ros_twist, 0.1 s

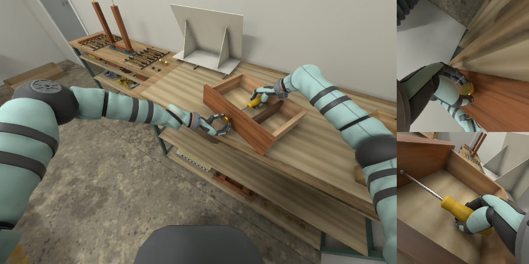R 642 -257 39, -13 18 -97, 83 56 0, 0, tips 12 34 103, 19 43 103, 4 41 103. L 534 -106 62, 58 -81 0, 70 50 52, 25, tips 10 -20 104, 20 -58 106, 5 -57 105. Base. Head 0 42. Camera 173 -3 464, 60 0 -80, 0 -100 0

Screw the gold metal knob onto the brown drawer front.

right_twist: {linear: {x: 0.004, y: 0.003, z: -0.002}, angular: {x: 0.00, y: 0.00, z: 0.00}}
right_gripper: {position: 0.000}
right_thumb: {thumb_x: 0.011, thumb_y: -0.004, thumb_z: 0.002}
right_index: {index_x: 0.000, index_y: 0.000, index_z: 0.000}
right_middle: {middle_x: 0.000, middle_y: 0.000, middle_z: 0.000}
left_twist: {linear: {x: 0.000, y: 0.000, z: 0.000}, angular: {x: 0.00, y: 0.00, z: 0.00}}
left_gripper: {position: 0.027}
left_thumb: {thumb_x: 0.004, thumb_y: 0.013, thumb_z: 0.004}
left_index: {index_x: -0.003, index_y: -0.010, index_z: 0.000}
left_middle: {middle_x: 0.000, middle_y: -0.012, middle_z: 0.001}
cmd_vel: {linear: {x: 0.000, y: 0.000}, angular: {z: 0.00}}
head: {pan: 0.00, tilt: 0.00}
